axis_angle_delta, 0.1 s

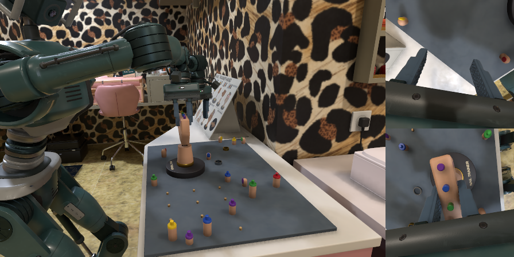R 441 -38 175, 0 -26 -96, -100 0 -1, 26. L 522 151 140, 0 0 -100, -87 -50 0, 69. Base. Camera 355 -815 386, 14 95 -29, 99 -16 -3

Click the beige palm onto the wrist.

right position: 0.0 0.0 -1.5; rotation: 0.84 0.52 -0.14 0.1; gripper: 0.0
left position: 0.0 0.0 0.0
base: 0.0 0.0 0.0
